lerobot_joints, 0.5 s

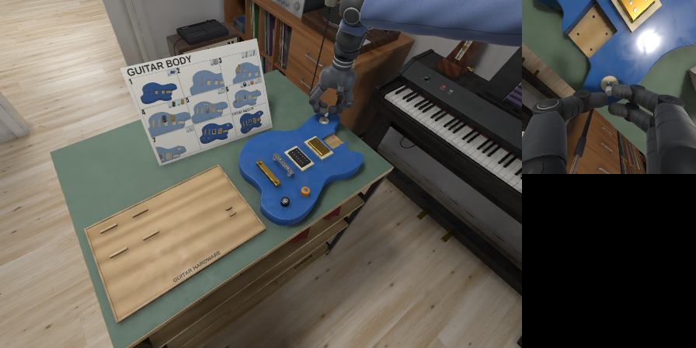R joints 113 45 -124 80 -75 18 68, 875 -480 82, 1 -1 -100, 58 82 0, 3, tips 0 -14 158, 15 13 161, -15 9 159. Torso joints 637. Base. Camera 328 86 699, 51 -30 -81, -44 -90 5
{"j1.pos": 112.5, "j2.pos": 44.8, "j3.pos": -124.5, "j4.pos": 79.7, "j5.pos": -74.7, "j6.pos": 17.6, "j7.pos": 67.8, "grip.pos": 2, "thumb_x.pos": 0.0, "thumb_y.pos": -14.1, "thumb_z.pos": 158.2, "index_x.pos": 15.2, "index_y.pos": 12.8, "index_z.pos": 160.7, "middle_x.pos": -15.2, "middle_y.pos": 9.5, "middle_z.pos": 159.0, "t1.pos": 637.2, "forward.pos": 0.0, "left.pos": 0.0, "turn_left.pos": 0.0}

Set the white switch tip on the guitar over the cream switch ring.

{"j1.pos": 112.2, "j2.pos": 44.5, "j3.pos": -124.5, "j4.pos": 79.2, "j5.pos": -74.8, "j6.pos": 18.1, "j7.pos": 67.6, "grip.pos": 0, "thumb_x.pos": 0.0, "thumb_y.pos": -11.9, "thumb_z.pos": 157.0, "index_x.pos": 15.2, "index_y.pos": 10.0, "index_z.pos": 159.2, "middle_x.pos": -15.2, "middle_y.pos": 9.3, "middle_z.pos": 158.9, "t1.pos": 637.2, "forward.pos": 0.0, "left.pos": 0.0, "turn_left.pos": 0.0}
